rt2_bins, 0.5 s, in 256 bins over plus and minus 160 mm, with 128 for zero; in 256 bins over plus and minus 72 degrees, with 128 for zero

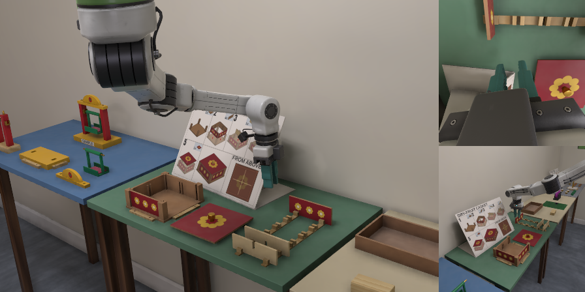R 876 129 110, 2 -7 -100, -96 -27 0, 22. Base. Camera -265 -908 810, 63 69 -35, 72 -69 -6

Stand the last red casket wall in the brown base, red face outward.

0 161 74 116 134 130 109 195 128 128 128
